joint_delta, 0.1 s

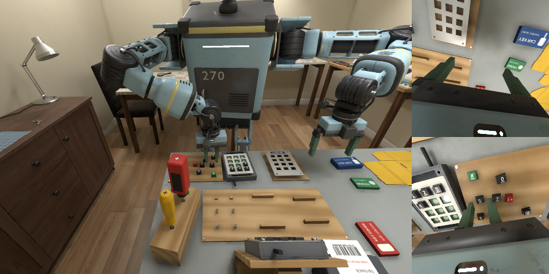R joints 107 12 -121 114 76 -61 -88, 325 -29 35, 0 1 -100, 23 -97 -1, 28. L joints 125 79 -124 128 82 -74 59, 345 370 127, 1 -1 -100, -17 99 -1, 110. Torso joints 475. Base. Camera 901 62 510, -83 -16 -53, -17 98 -3

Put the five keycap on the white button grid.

R497499498496498502498495
